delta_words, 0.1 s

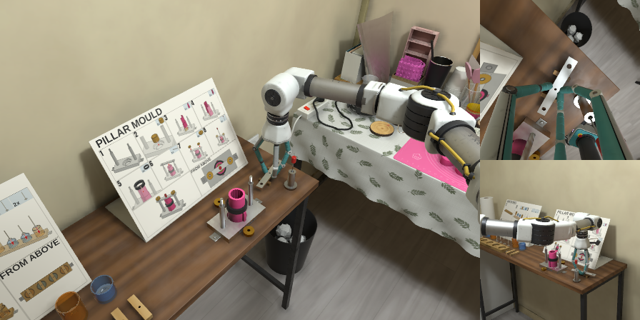R 105 775 833, 0 100 0, 86 0 -52, 10, tips 0 -24 199, 4 3 199, -4 3 199. Base. Camera 798, 0 65 76, 100 0 0

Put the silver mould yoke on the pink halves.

R up 2 open 15t500525492i472482484m528482484
